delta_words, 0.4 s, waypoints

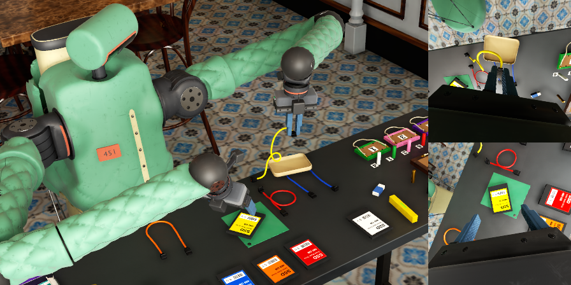R -24 1007 1246, 24 85 47, 90 0 -44, 90. L 151 976 1528, -6 100 1, 99 6 13, 13. Camera 1118, -4 55 84, 100 7 0

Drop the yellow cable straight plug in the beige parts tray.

R left 9 up 25 near 19 tipaway 0 L right 8 down 63 away 17 tipaway 1 ccw 9 close 13
